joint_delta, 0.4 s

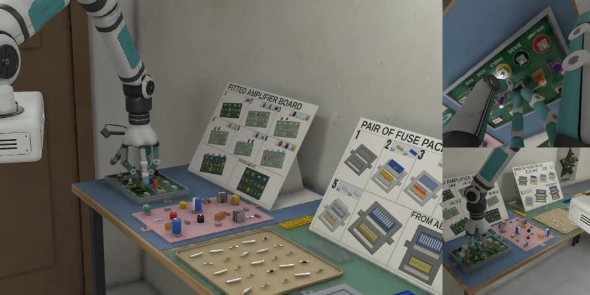R joints -53 57 88 0 35 33, 413 463 38, 0 0 -100, 95 32 0, 15, tips 0 -14 146, 111 -36 131, 9 14 148, -7 15 148, -113 -37 129. Torso joints 761. Base. Camera 214 -1444 650, 21 94 -27, 98 -22 0

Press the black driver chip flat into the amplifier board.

R501483506501511499501t500500500i503499497m501500500r498498500l500500500 B500500500
